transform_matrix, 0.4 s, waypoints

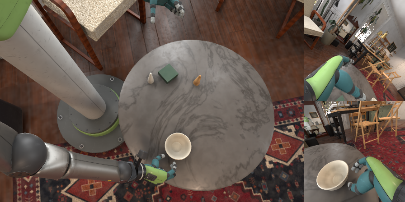R 483 -228 49, 33 59 -74, 87 -49 0, 37, tips 15 21 124, 23 73 125, 6 73 125, -10 40 66, -21 39 60. L 367 281 280, 49 -86 -16, -87 -49 -4, 96, tips 15 12 123, 21 -106 124, 4 -106 125, -13 -107 122, -28 -104 102. Camera 420 -251 930, -6 28 -96, 98 21 0
right matrix: 0.368 0.871 0.326 0.483 0.645 -0.491 0.585 -0.228 0.670 -0.005 -0.742 0.049; gripper: 0.037; thumb: 0.015 0.021 0.124; index: 0.023 0.073 0.125; middle: 0.006 0.073 0.125; ring: -0.010 0.040 0.066; little: -0.021 0.039 0.060
left matrix: 0.045 -0.873 0.486 0.367 -0.163 -0.487 -0.858 0.281 0.986 -0.040 -0.164 0.280; gripper: 0.096; thumb: 0.015 0.012 0.123; index: 0.021 -0.106 0.124; middle: 0.004 -0.106 0.125; ring: -0.013 -0.107 0.122; little: -0.028 -0.104 0.102

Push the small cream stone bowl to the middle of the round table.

right matrix: 0.366 0.873 0.324 0.488 0.650 -0.488 0.583 -0.219 0.667 -0.003 -0.745 0.049; gripper: 0.038; thumb: 0.015 0.020 0.124
left matrix: 0.045 -0.873 0.486 0.367 -0.163 -0.486 -0.858 0.281 0.986 -0.040 -0.164 0.280
